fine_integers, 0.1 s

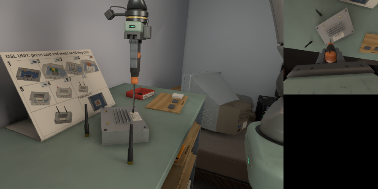R 500 106 249, -1 0 -100, 25 -97 0, 31. Base. Camera 228 651 322, 39 -88 -28, -91 -42 4
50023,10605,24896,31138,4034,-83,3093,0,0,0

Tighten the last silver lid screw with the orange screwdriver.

52892,9500,24872,29464,10786,-20,2179,1,-4,0
